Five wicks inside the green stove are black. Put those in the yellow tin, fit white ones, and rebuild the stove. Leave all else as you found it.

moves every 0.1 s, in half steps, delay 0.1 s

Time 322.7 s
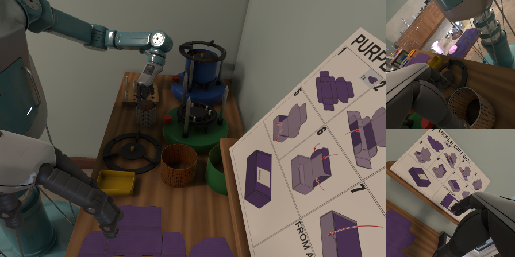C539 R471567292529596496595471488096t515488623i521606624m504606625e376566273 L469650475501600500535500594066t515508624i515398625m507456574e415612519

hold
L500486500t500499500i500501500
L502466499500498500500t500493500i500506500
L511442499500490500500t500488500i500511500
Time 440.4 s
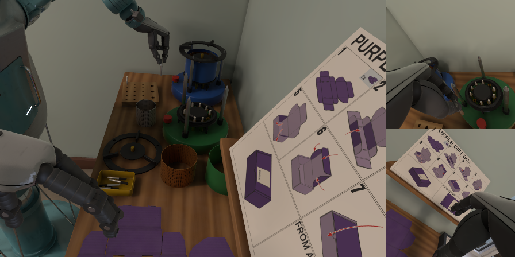C539 R471567292529596496595471488096t515488623i521606624m504606625e375566273 L484600460520596479428500431000t515463625i516446626m506456565e423538516

hold
hold
hold
L496500515
L493502532
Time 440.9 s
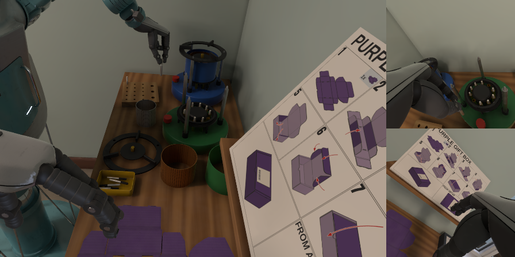C539 R471567292529596496595471488096t515488623i521606624m504606625e375566273 L484600460520596479428500431000t515463625i516446626m506456565e424538516

L485502558
L478502581
L474502596
L474502600
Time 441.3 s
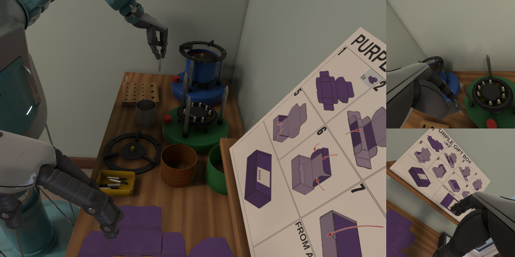C539 R471567292529596497595471488096t515488623i521606624m504606625e375566273 L481600471521596479428500431000t515463625i516446626m506456565e415543525

L474504600500500500500
L474504600
L474504596
L475504589
